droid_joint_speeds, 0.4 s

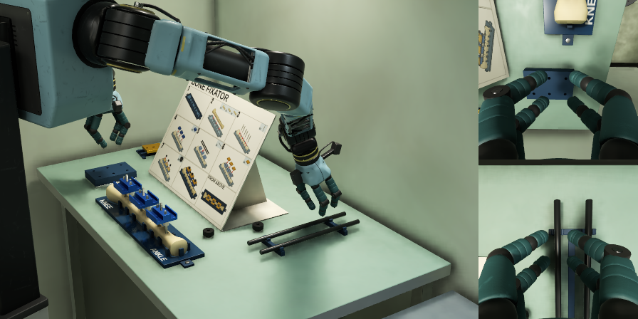R joints 69 36 -107 65 -118 45 -24, 592 -284 63, 34 -11 -93, -30 -95 0, 21, tips 18 -19 131, 19 19 131, -19 19 131, -19 -19 131. L joints 90 59 -123 106 -100 59 -147, 423 278 140, 0 0 -100, -95 30 0, 24, tips 19 20 131, 19 -20 131, -19 -19 131, -19 20 131. Torso joints 908. Base. Camera -709 -1137 795, 71 60 -37, 65 -76 0

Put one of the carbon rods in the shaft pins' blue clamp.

[-0.14, -0.14, 0.00, -0.27, 0.02, -0.13, -0.06, 0.81, 0.000, 0.000, 0.000, 0.000, 0.000, 0.000, 0.000, 0.000, 0.000, 0.000, 0.000, 0.000, 0.00, 0.00, 0.00, 0.00, 0.00, 0.00, 0.00, 0.78, 0.000, 0.000, 0.000, 0.000, 0.000, 0.000, 0.000, 0.000, 0.000, 0.000, 0.000, 0.000, 0.000, 0.000, 0.000, 0.000]
